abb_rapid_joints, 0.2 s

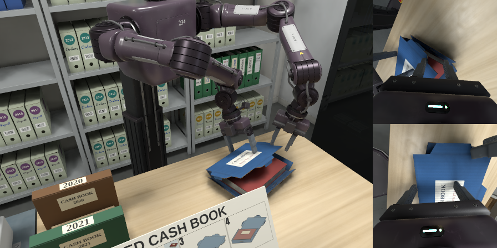R joints 92 -5 -120 99 -66 -27 105, 413 54 53, 41 0 -91, 91 0 41, 96. L joints 95 26 -119 76 -63 24 70, 520 133 82, -18 -18 -97, 93 28 -22, 44. Torso joints 824. Base. Camera 821 -669 693, -58 61 -54, 74 68 -3
T_ROB_R: MoveAbsJ [91.8,-5.2,-120.1,99.2,-66.0,-26.8,104.6], vmax, fine, tool0;
T_ROB_R: g_MoveTo 95.6;
T_ROB_L: MoveAbsJ [94.6,25.9,-118.7,76.4,-62.6,24.2,69.8], vmax, fine, tool0;
T_ROB_L: g_MoveTo 44.0;
Set_torso [823.6];
Set_base [0.0,0.0,0.0];

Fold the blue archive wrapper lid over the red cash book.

T_ROB_R: MoveAbsJ [91.7,-5.0,-120.4,99.1,-65.6,-27.0,104.2], vmax, fine, tool0;
T_ROB_L: MoveAbsJ [96.0,25.5,-119.5,74.8,-62.7,25.8,65.2], vmax, fine, tool0;
T_ROB_L: g_MoveTo 62.0;
Set_base [0.2,0.0,0.0];
